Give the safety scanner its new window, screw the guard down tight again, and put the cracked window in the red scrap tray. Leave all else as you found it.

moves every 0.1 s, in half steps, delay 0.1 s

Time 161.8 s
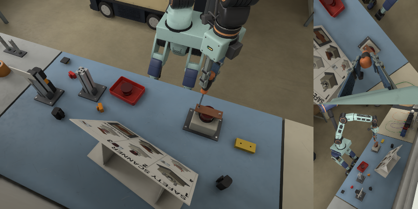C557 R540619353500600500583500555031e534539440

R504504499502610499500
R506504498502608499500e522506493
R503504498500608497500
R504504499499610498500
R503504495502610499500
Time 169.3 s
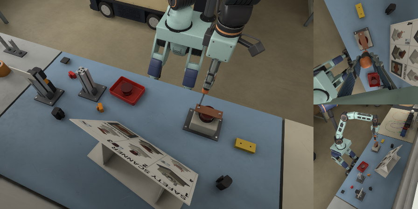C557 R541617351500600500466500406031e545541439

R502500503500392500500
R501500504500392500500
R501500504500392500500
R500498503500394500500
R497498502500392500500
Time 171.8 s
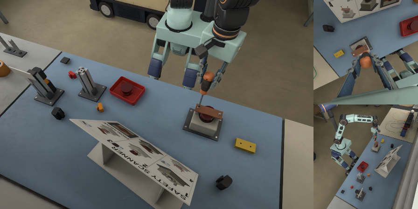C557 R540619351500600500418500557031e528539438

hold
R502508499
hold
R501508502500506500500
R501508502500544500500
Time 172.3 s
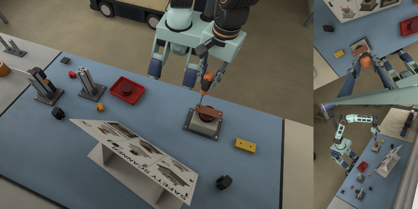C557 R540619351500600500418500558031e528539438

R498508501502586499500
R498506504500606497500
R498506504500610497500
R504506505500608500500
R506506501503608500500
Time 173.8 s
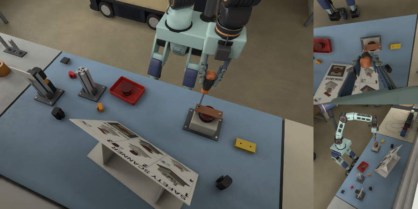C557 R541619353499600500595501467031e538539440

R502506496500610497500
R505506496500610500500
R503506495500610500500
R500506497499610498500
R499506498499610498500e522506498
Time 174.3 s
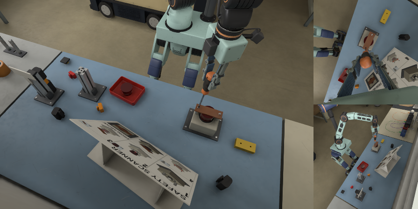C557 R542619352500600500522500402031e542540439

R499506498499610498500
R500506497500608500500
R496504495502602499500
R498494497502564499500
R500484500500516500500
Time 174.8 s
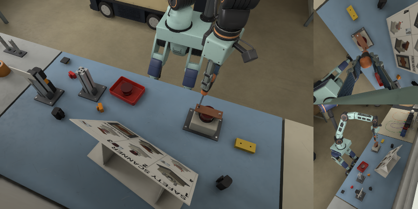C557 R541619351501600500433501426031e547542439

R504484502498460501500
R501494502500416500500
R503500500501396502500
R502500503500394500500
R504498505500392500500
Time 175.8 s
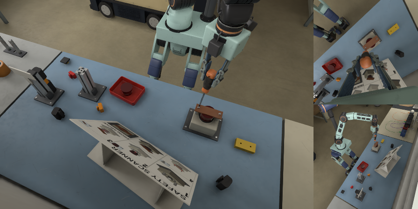C557 R541617352500600500576500436031e540539440

R498500504500392500500e493496501
R495500504500392500500
R498500501501392502500
R497500500501392502500
R494498499500394500500
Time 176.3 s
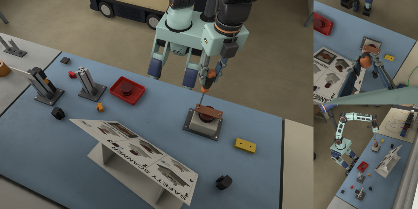C557 R541617353500600500595500532031e537539441

R497500500500394500500
R496500498500392500500
R498500497500390500500
R495498497500392500500
R498498497500392500500
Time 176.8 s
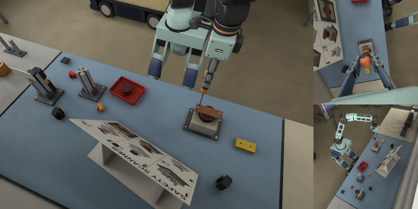C557 R540617352500600500523500597031e532539440

R499500496500394500500
R499500496500392500500
R501500494500392500500
R503500498498398501500
R503506498500436500500
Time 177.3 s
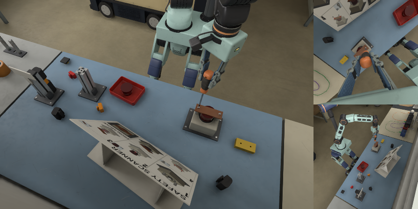C557 R539617351500600500430500571031e528539438

R500510500
R499514498
R500512500
R500506500
hold
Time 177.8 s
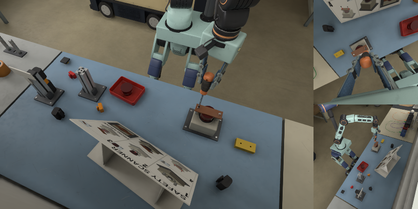C557 R540619351500600500418500557031e527540437

R500506500500500500500
hold
hold
R500506500500544500500
R498506504499590498500e518496506
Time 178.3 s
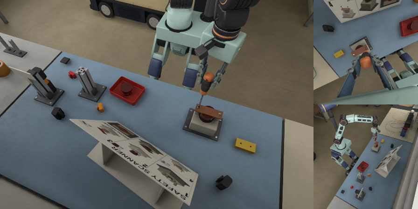C557 R540619351500600500420500560031e527540438

R500506503500608500500
R501506504500610500500
R502506503500610500500
R502506503500612500500
R501506502502610499500
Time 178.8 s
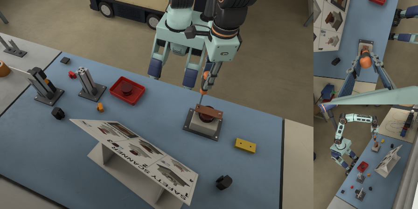C557 R539619352500600499507501600031e531539440

R503506500502608499500
R506506501500610500500
R506506501500612500500
R506506501500610500500
R504506502499610498500
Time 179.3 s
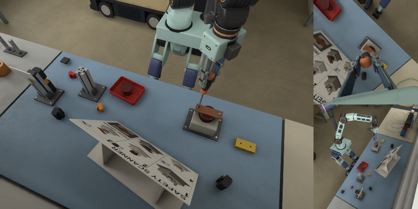C557 R540619353500600500589500546031e535539440

R506506498500608500500
R503506495502612499500e522504495
R503506495502610499500
R503506498499610498500
R504506499497610500500
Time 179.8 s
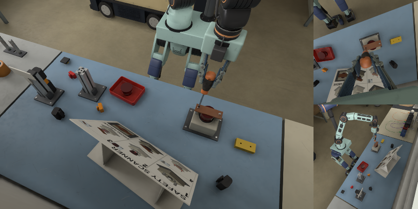C557 R541619352500600500586500449031e539539439

R503506495500610500500
R503506495500608500500
R499506496499610498500
R498506497499610498500
R501506494500610500500e525510496
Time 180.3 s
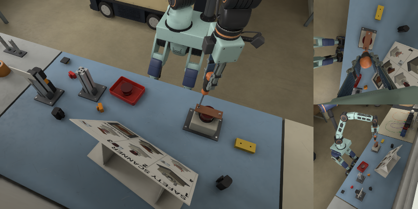C557 R541619352500600500501500400031e543540439

R499506496500610500500
R499504498498602501500
R498494497500564500500
R499484498500516500500
R502484499500460500500
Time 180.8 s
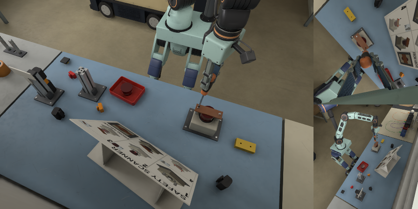C557 R541619351500600500430500428031e548542438

R504492502500414500500
R502500503500396500500
R502500503500394500500
R502500503500392500500
R502500503500392500500
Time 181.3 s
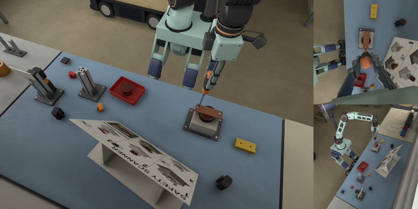C557 R541617351500600500506500400031e544541439

R499500506500392500500
R499498506500394500500
R500498503500394500500
R497500502500394500500
R498500504500392500500e491496502
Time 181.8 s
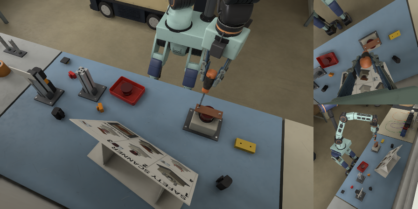C557 R541617352500600500588500452031e539539440

R495500504500392500500
R497500502500392500500
R496500501500392500500
R494498499500392500500
R496498498500392500500
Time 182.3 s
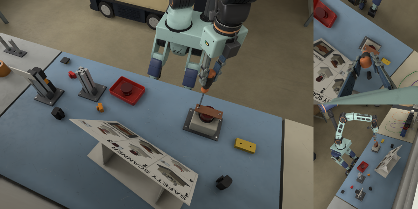C557 R540617353500600500587500550031e536538440

R496500498500392500500
R496500498500392500500
R499500498498390501500
R499500498498392501500
R499500496500392500500
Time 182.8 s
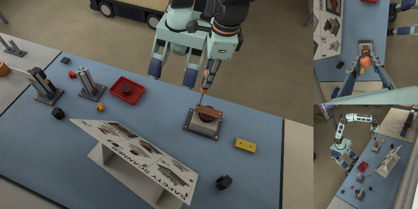C557 R539617352500600500503500600031e532539440

R499500496500392500500
R501500494500392500500e493504495
R501500494500400500500
R502504496500438500500
R500510500
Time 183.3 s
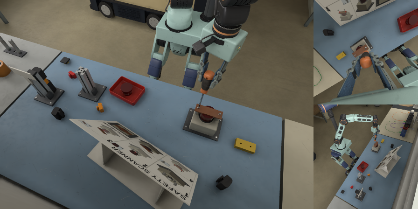C557 R539618351500600500420500560031e529540438

R501512502500496500500
R500512500
R499508498
hold
hold
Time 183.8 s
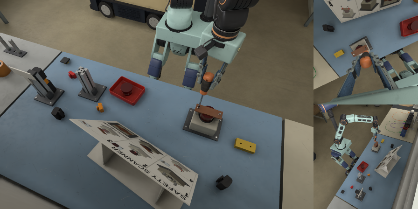C557 R539619351500600500418500557031e528540438

R501506504498544501500
R500506503500588500500
R500506503500604500500
R498506501502606499500
R501506504500606500500
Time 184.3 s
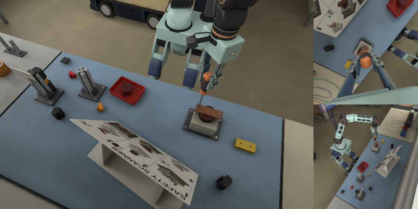C557 R539620352500600500465500594031e530539439

R502506503500606500500
R504506505500604500500
R503506500502606499500
R503506500502606499500
R507506502500606500500
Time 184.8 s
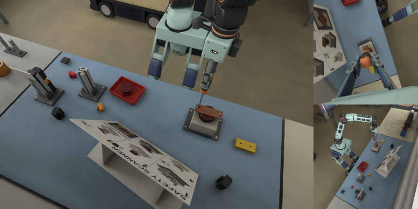C557 R540620353500600500559500581031e533539440

R506506501500606500500e522500503
R507506499500606500500
R505506496502604499500
R504506499499604498500
R503506498499604498500
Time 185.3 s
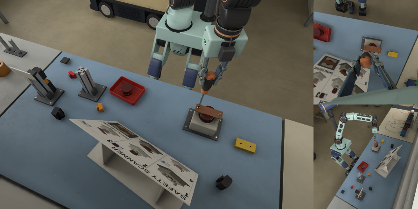C557 R541620353499600500600501496031e538539440

R503506498499604498500
R501506494500606497500
R503506498499606498500
R503506495500606500500
R503506495500600500500
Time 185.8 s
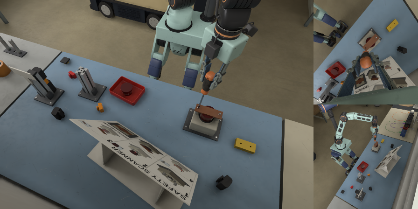C557 R541620352500600500553500415031e541540440

R500506497499566498500
R499506498499526498500
hold
hold
R500506497500532500500
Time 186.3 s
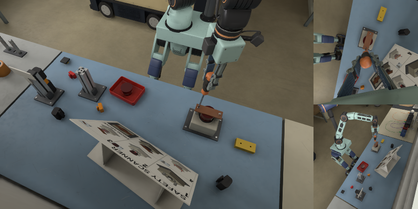C557 R541620352500600500519500402031e543540439

R499506496500560500500e517504499
R499506496500572500500
R502506499498574501500
R500506500498574501500
R498506497500574500500
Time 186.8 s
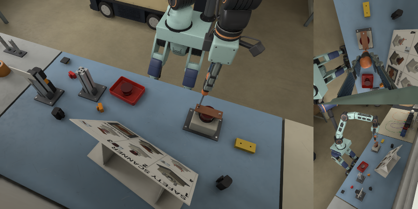C557 R541620351500600500468500405031e546541438

R498506497500572500500
R498506497500568500500
R499506498500548500500
hold
hold
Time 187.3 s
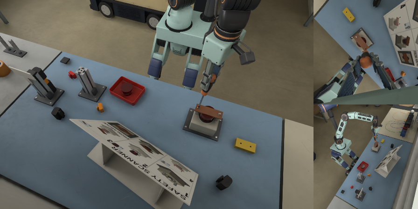C557 R541620351500600500428500430031e549542438

R500506500500502500500
R500502500500496500500
R500490500500496500500
R500476500500490500500
R503472500500452500500
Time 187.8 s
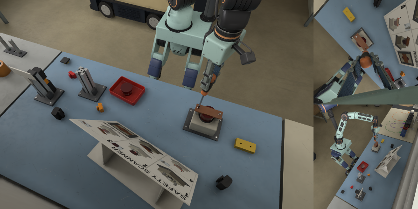C557 R541619351500600500430500428031e548542438

R507486502500412500500
R510500497500392500500
R514500499500390500500
R518498496500388500500
R520498497500388500500
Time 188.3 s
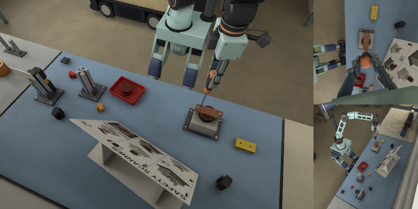C557 R544616350500600500508500400031e545541439

R520500497500390500500
R522500495500390500500e498504494
R523498494500390500500
R525498493500388500500
R521498494500390500500
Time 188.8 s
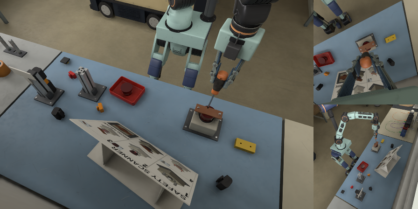C557 R550616349500600500591500458031e543541437

R522500493500390500500
R521500491500390500500
R521500491500388500500
R519498488500388500500
R517498489500390500500
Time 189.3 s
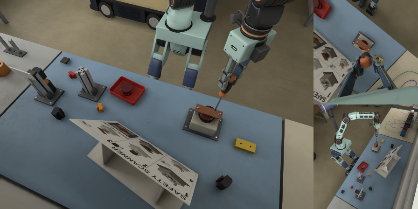C557 R555616347500600500582500557031e540543434

R515498490500390500500
R513500490500390500500
R511498491500390500500
R508500491500390500500
R505500493500390500500e494504492
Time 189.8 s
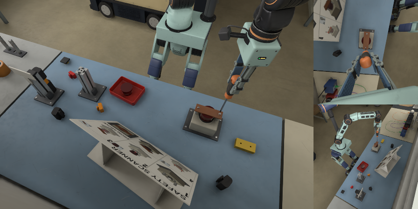C557 R559615344500600500493500600031e538545430

R503500495500388500500e492502496
R502498499497388500500
R498498497499398498500
R500498497500434500500
hold
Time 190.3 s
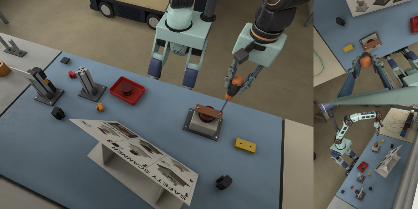C557 R559615343500600500413500549031e534546428

R501500502500496500500
R498500501
hold
hold
R499506498
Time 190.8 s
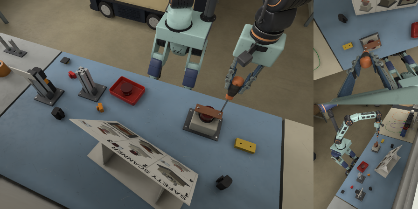C557 R560615343500600500411500545031e534546427

R497512500
R497514500
R498510501
R501510502
R500512500500506500500
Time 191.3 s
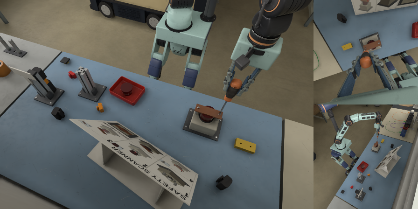C557 R559618343500600500411500545031e534546427

R498508501500544500500
R500508500501586502500
R501508502501606502500
R501506502501608502500
R501506504500608500500
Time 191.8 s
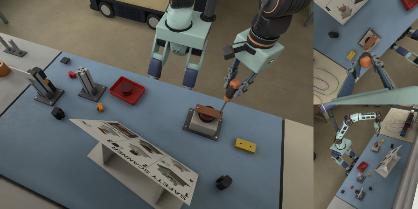C557 R559619343500600500455500589031e536546428

R503508508498608501500
R505508506498610501500
R502508503500610500500
R503508500502608499500e522504503
R505506503500608500500e524502504
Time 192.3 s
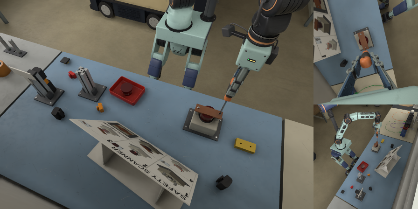C557 R559619345500600500552500586031e540545431

R504506502500610500500
R506506501500608500500
R505506496502608499500
R507506499500610500500
R506506498500610500500
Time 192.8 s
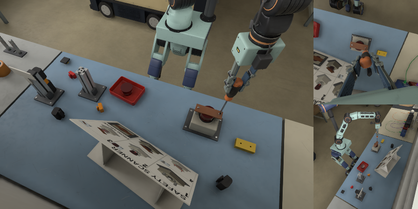C557 R561619345500600500600500501031e545545431

R505506496500610500500
R505506496500608500500
R503506495500608500500e526506500
R502506493500610500500
R501506494500608500500
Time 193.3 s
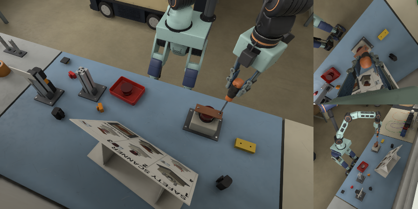C557 R561619344500600500553500415031e550547431

R502506496498610501500
R500506497498608501500
R496506495500608500500
R496504495500602500500
R500494500498564501500
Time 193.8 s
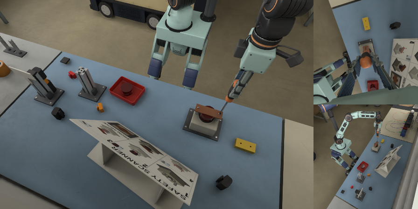C557 R561619343501600500456501410031e555549430

R502484499500516503500
R502484503498458501500
R502496503500416500500
R504498505500396500500
R501498504500394500500e489496499
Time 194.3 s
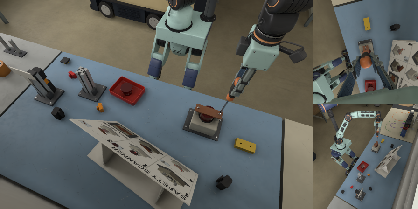C557 R561617343500600500479500402031e554548431

R500500503502394499500
R499500506500392500500
R500498503500392500500
R498498504500394500500
R498500504500394500500
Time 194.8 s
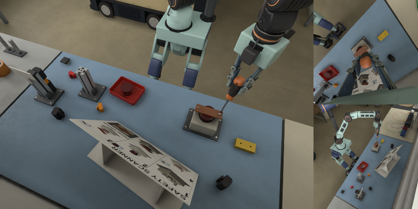C557 R561617344500600500572500431031e550547432

R497500505500392500500
R495498504500392500500
R496500501500394500500
R499500498501392502500
R499500498501392502500
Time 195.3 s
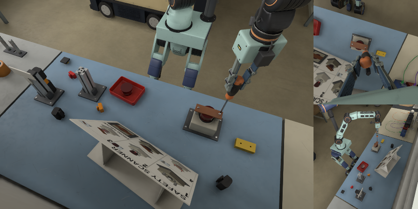C557 R560617345500600500597500525031e545545432

R494500499500392500500
R494500499500392500500
R496498498500394500500
R496500495500394500500e491502495
R498500497500392500500
